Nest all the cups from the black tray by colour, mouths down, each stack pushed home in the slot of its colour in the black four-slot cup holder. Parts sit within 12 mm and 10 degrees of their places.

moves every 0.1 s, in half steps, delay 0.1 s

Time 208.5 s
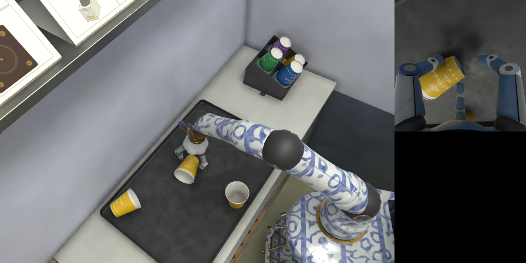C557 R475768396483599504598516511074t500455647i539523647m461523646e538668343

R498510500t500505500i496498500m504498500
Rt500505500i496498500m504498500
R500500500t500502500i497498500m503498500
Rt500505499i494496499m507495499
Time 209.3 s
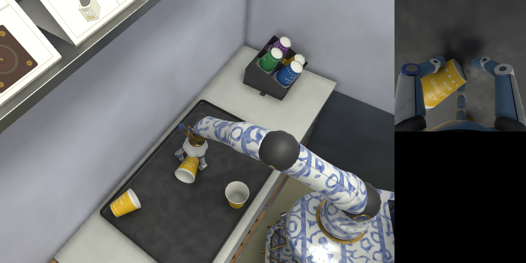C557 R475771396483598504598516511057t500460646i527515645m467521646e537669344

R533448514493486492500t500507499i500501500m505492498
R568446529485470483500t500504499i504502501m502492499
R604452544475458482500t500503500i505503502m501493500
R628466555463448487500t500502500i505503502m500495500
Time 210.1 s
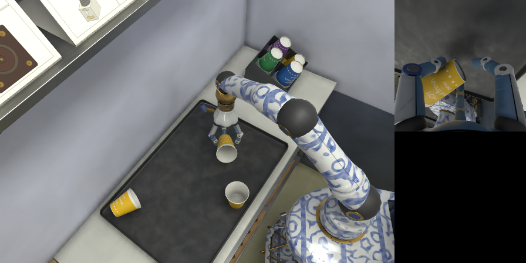C557 R506756409496596472585518549059t500461647i530517646m466519647e552664366

R621480561466460557500
R615478562477468566500t500501500
R613476564488474577500i501501500
R611474568500480584500
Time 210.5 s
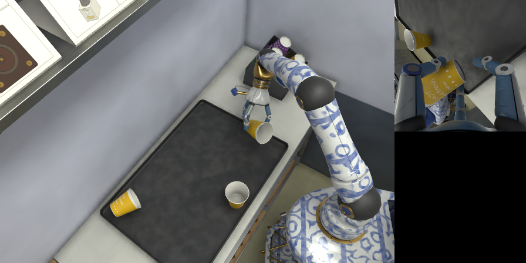C557 R535750423473578443547562563061t500461647i532518646m466520647e568667386

R610474572515486589500i499500500m502498499
R610472574531494592500t500503499i499499500m503498499
R601474569540502583500
R582480554541508565500i499499500e583520516
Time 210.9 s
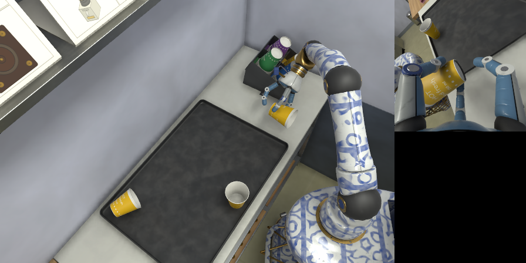C557 R557744438437555445495568573061t500461647i532519646m467520646e592673399

R565484543540510551500t500502500m501497500
R559486540539510545500t500501500
R561488540545512541500i501500500
R559492538551518536500i501501500m501498500
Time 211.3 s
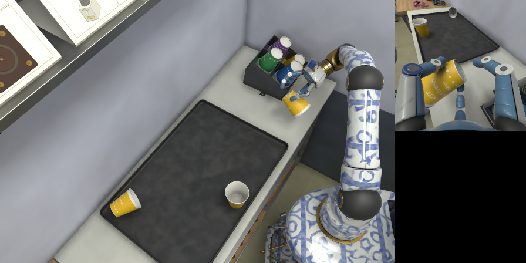C557 R572739449415537464478537590060t500461647i531518646m466520647e608678402

R557492536553520534500
R557494536553520532500t500501500
R561510538562526529500
R567536539576534526500m502498499
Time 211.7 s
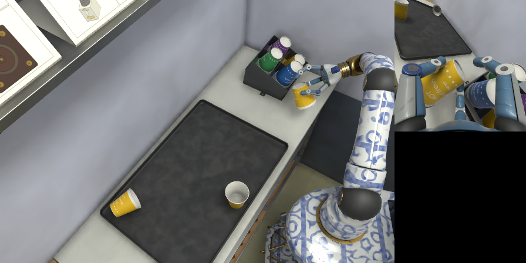C557 R584737458403523487486495599061t500461647i532518646m466520647e620680401

R559552534568532519500t500502500m503498499
R534554520539522511500i499499500
R511538507516510505500
R502518502m501498500
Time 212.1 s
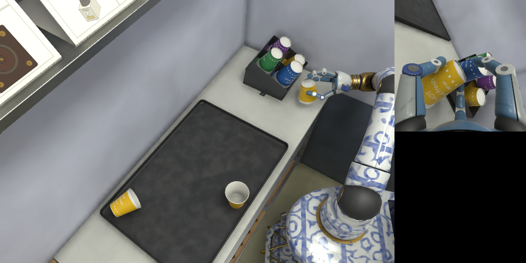C557 R596745465401507515510453588060t500461647i532518646m467520646e631687401

hold
Ri501501500
R500500500500500498500
R502504498t500501500
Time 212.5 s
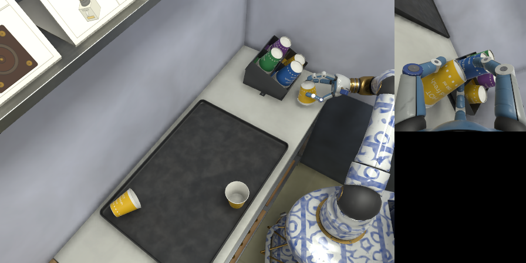C557 R596748466402506516511451586060t500461647i531518646m466520647e632688401

R504514496m501499500
R506524496502500500500
R506530498
R504526498
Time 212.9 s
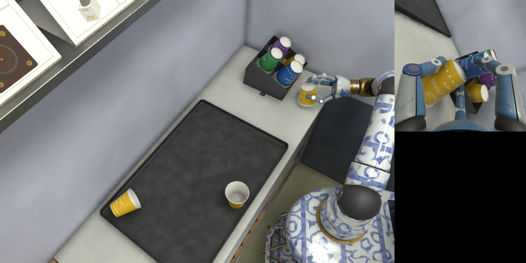C557 R597751465402507517511450586061t500461647i532519646m466520647e633690402

R502520500500500498500
R504514500
R508510497
R514506497t500501500m500499500
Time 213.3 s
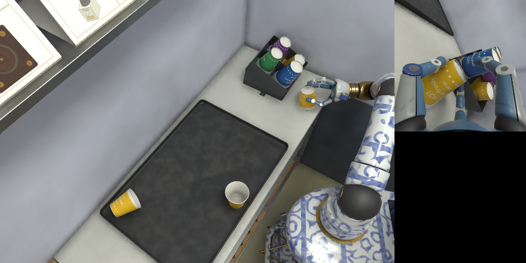C557 R597755465402508516510450586061t500461647i532519646m466520647e634693403

R516506497t500499500m500499500
R512506497i501501500m499500500
R506506500t500498500i502501500m498501500
Rt500498500i503502500m497502500
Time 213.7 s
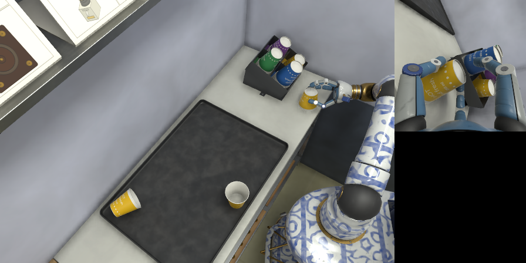C557 R600757464402508517510450586062t500460647i532519646m466520647e635694403

Rt500497500i503502500m497502500
Rt500492500i508504500m493504500
Rt500490500i510506501m491505500
hold
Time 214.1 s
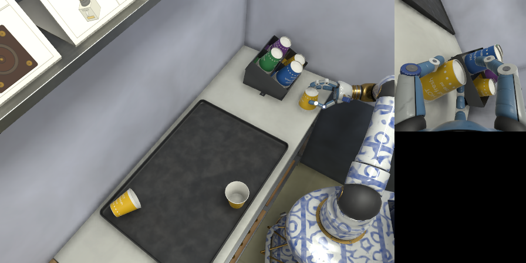C557 R601757465402508517510450586071t500456647i536521646m462523647e635695403

Ri505503500m496502500
hold
Rt500501500i498499500m502499500
Rt500505499i493496499m507496499
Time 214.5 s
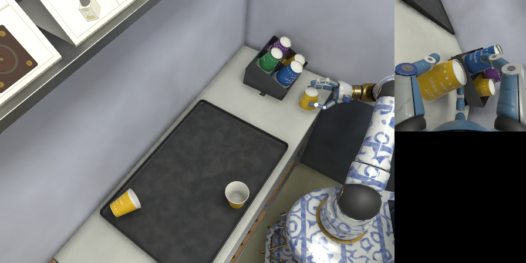C557 R601757465402508517510450586087t500448647i544526647m455526647e635695403

Rt500500499i500499500m500499500
Rt500504500i495497500m505497500
R498500500500500496500t500503500i497498500m503498500
R498498500497500484500t500501500i499500500m501499500
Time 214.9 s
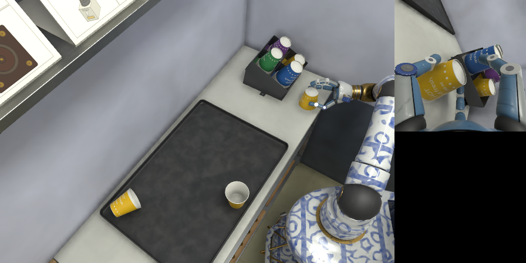C557 R601757465402508517510450586078t500452647i540523647m459524647e635695403

R494498500493500464500t500497500i504503500m496502500
R490500501490500441500t500495500i506504500m494503500
R490498503488500423500
R492498503486500413500
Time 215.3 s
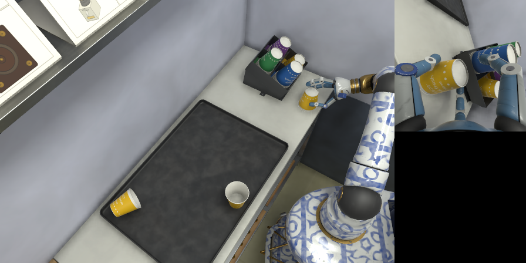C557 R599758465409539515495454589084t500449647i543525647m457525647e628684401

R492498503485500407500m499501500
R494498502483500405500i501500500
R494496502485500409500t500505500i496497500m505498500e370464474
R496496504485500411500t500511500i491494500m510495500
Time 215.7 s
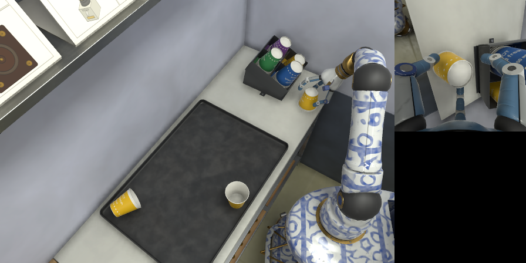C557 R599760465452587508471476593087t500448646i545526646m455526647e605667394

R494496504488500423500t500512500i490494500m510494500
R496496504492500444500t500512500i490494500m510494500
R498498502494500466500t500502500i498499500m502498500
Rt500505499i493496499m507496499
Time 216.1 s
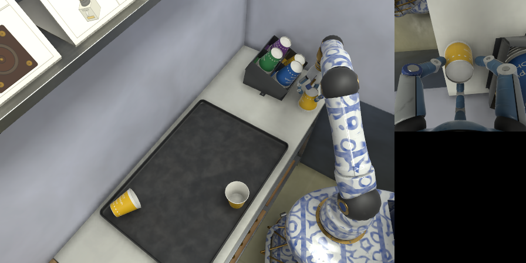C557 R600760465497600501465498594061t500462647i534519647m466520647e583666391

Rt500504500i497498500m503498500
Ri496498500m504498500
Ri497498499m503498499
Rt500505499i492496498m508495498
Rt500508497i489494496m511494496
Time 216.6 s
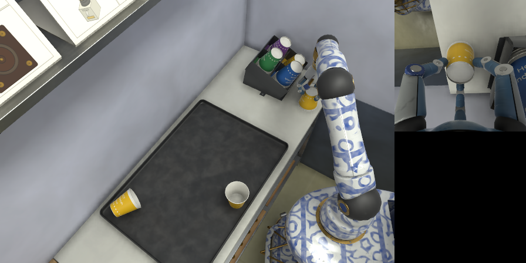C557 R600760465500600500465500594053t500465647i530517646m470517646e581667392

R498502498i490494497m510494497
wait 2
R500502500
hold
R500498500t500506499i492495498m508496498
R502482500t500505499i494496498m507496498
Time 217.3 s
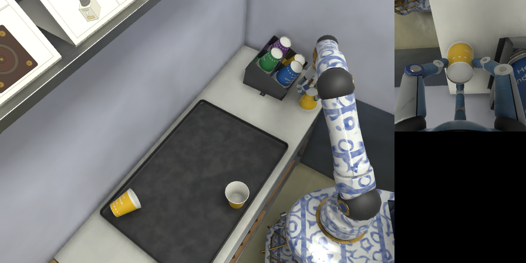C557 R599760465500600500465500594050t500467646i529517646m471516646e580667391

R508460501502500502500t500504499m506497498
R523430506504504506500i495497499m505497499
R541404513509508511500t500503499i495498499m505498499
R552392530513512519500i496498499
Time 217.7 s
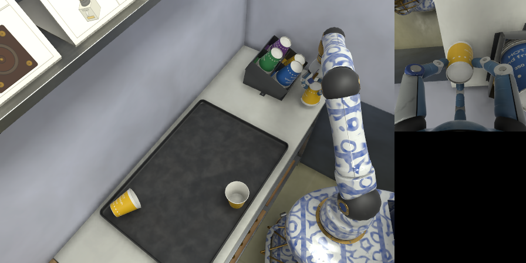C557 R602749466498600502467497594051t500466646i529516646m471516646e583665389

R552390550516514527500
R524406580518510531500m504498499
R490428605518508531500
R466458607516506525500i496498499
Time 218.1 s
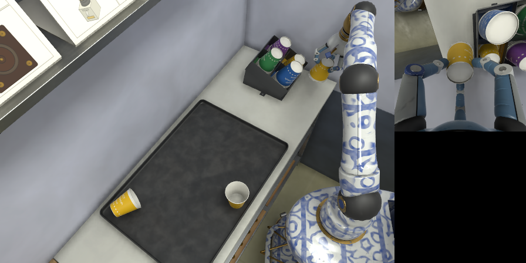C557 R609727479480597515477480595051t500467646i529516646m471517646e595664391

R457486593513502519500
R463506567511500513500t500502500
R475516540507500510500
R485512517
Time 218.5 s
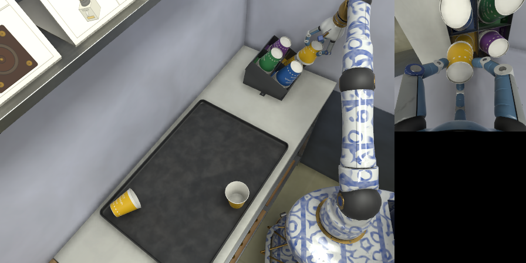C557 R602725496469593522481471594051t500466646i529516646m471517646e602679403

R494506506
hold
Ri496499499
hold
